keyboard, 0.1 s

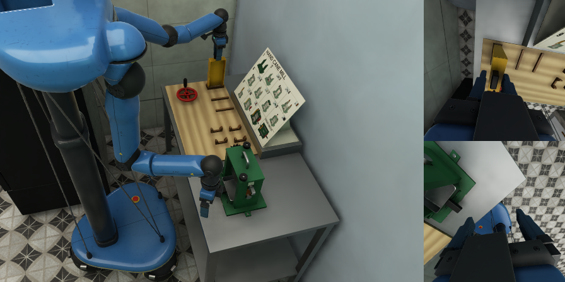R 53 1110 705, 0 100 0, -29 0 -96, 94. L 91 1037 1579, 0 100 0, 26 0 -97, 36. Base. Camera 1253, 4 73 68, 100 -6 0

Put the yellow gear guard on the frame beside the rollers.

-
